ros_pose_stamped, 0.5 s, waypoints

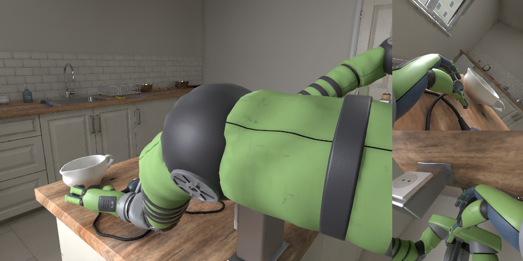R 460 -49 112, -80 58 13, -7 12 -99, 84, tips 15 -9 143, 23 90 144, 6 90 144. L 953 165 34, 90 -36 -24, -40 -91 -14, 59, tips 15 -4 146, 23 -77 144, 6 -78 144. Camera 320 489 363, 64 -73 -24, -75 -66 0
right_pose: {position: {x: 0.4596, y: -0.0489, z: 0.1115}, orientation: {x: -0.581, y: -0.315, z: 0.324, w: 0.678}}
right_gripper: {position: 0.0839}
right_thumb: {thumb_x: 0.0152, thumb_y: -0.0089, thumb_z: 0.1435}
right_index: {index_x: 0.0234, index_y: 0.0897, index_z: 0.1442}
right_middle: {middle_x: 0.0063, middle_y: 0.0904, middle_z: 0.1441}
left_pose: {position: {x: 0.9531, y: 0.1652, z: 0.0343}, orientation: {x: 0.761, y: -0.204, z: 0.611, w: 0.069}}
left_gripper: {position: 0.0585}
left_thumb: {thumb_x: 0.0148, thumb_y: -0.0040, thumb_z: 0.1458}
left_index: {index_x: 0.0231, index_y: -0.0774, index_z: 0.1435}
left_middle: {middle_x: 0.0061, middle_y: -0.0776, middle_z: 0.1439}

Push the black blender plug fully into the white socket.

right_pose: {position: {x: 0.4597, y: -0.0490, z: 0.1115}, orientation: {x: -0.581, y: -0.314, z: 0.324, w: 0.677}}
right_gripper: {position: 0.0840}
right_thumb: {thumb_x: 0.0152, thumb_y: -0.0084, thumb_z: 0.1435}
right_index: {index_x: 0.0234, index_y: 0.0899, index_z: 0.1442}
right_middle: {middle_x: 0.0063, middle_y: 0.0905, middle_z: 0.1441}
left_pose: {position: {x: 0.9532, y: 0.1650, z: 0.0342}, orientation: {x: 0.761, y: -0.205, z: 0.611, w: 0.069}}
left_gripper: {position: 0.0414}
left_thumb: {thumb_x: 0.0149, thumb_y: -0.0123, thumb_z: 0.1459}
left_index: {index_x: 0.0231, index_y: -0.0692, index_z: 0.1435}
left_middle: {middle_x: 0.0060, middle_y: -0.0683, middle_z: 0.1438}
